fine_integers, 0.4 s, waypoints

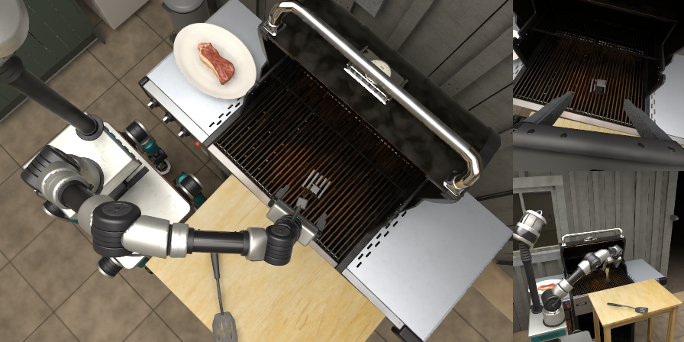R 577 432 186, -6 55 -83, 99 11 0, 124. Camera 554 247 1248, -13 15 -98, 72 70 1
57668,43199,18613,-17727,-19811,-5335,12384

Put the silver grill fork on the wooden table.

56995,51132,11306,-17641,-19873,-5264,11186
